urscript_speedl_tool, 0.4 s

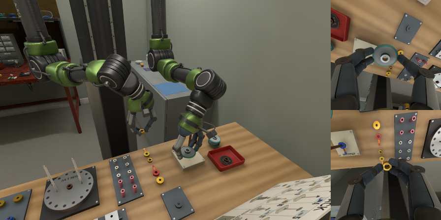R -74 368 478, 0 100 0, -91 0 -42, 12, tips 0 -14 146, 12 15 146, -12 14 146. L 87 405 412, 0 100 -1, -75 -1 -66, 51, tips 0 34 145, 12 -34 146, -12 -34 147. Base. Camera 561, 1 51 86, 100 -3 0

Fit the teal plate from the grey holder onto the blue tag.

speedl(in_tool([0.000, 0.000, 0.000, 0.00, 0.00, 0.00]), a=5) # right
rq_move(255) # right
set_thumb([0.000, 0.000, 0.000]) # right
set_index([0.000, 0.000, 0.000]) # right
set_middle([0.000, 0.000, 0.000]) # right
speedl(in_tool([-0.115, -0.155, -0.025, 0.01, 0.00, 0.36]), a=5) # left
rq_move(181) # left
set_thumb([0.000, 0.000, 0.000]) # left
set_index([0.000, 0.000, 0.000]) # left
set_middle([0.000, 0.000, 0.000]) # left
set_base([0.000, 0.000, 0.000])
